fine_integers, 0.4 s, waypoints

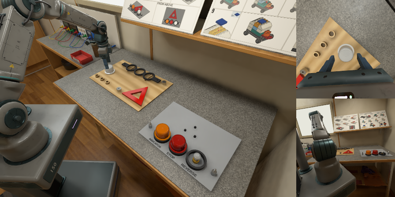R 231 573 851, 0 -1 -100, -10 99 -1, 72. Base. Camera 558 -289 1355, -7 73 -68, 100 5 -5
23102,57339,85102,-1621,31348,-135,7205,0,0,0

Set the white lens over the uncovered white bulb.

23082,57401,81133,-1626,31350,-121,7205,19,1,-2
